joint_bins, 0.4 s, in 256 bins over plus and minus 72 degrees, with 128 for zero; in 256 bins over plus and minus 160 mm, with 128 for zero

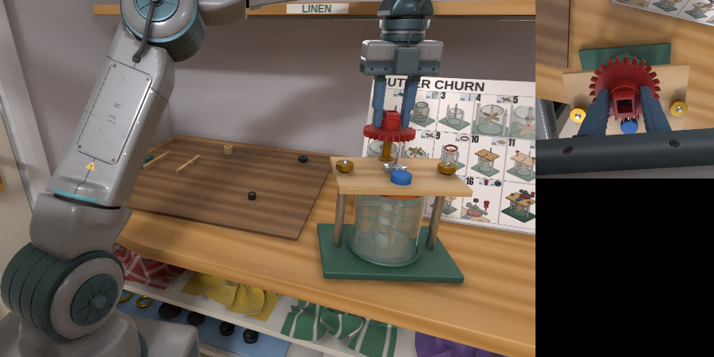R joints 18 30 -62 68 26 96 -83, 352 -424 232, -1 -1 -100, 15 -99 0, 34. Torso joints 394. Base. Camera -259 -333 390, 89 17 -42, 19 -98 0

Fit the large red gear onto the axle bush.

128 128 128 129 128 127 128 0 128 128 128 128
